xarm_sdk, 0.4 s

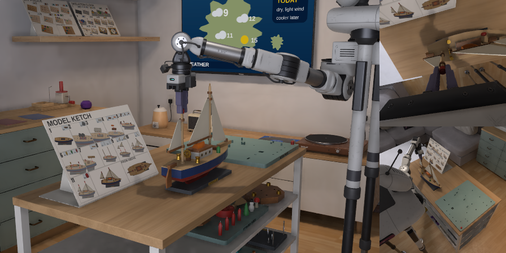R 592 565 288, 1 -2 -100, 3 -100 2, 15. Base. Camera -260 1790 521, 55 -82 -19, -83 -56 0
arm.set_servo_cartesian([591.6, 565.3, 288.0, 178.8, -0.3, 1.6])
arm.set_gripper_position(116)
base.move(0.0, 0.0, 0.0)

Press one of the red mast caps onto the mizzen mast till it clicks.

arm.set_servo_cartesian([592.4, 566.3, 291.2, 178.7, -0.1, 1.6])
arm.set_gripper_position(3)
base.move(-0.1, 0.3, 0.0)
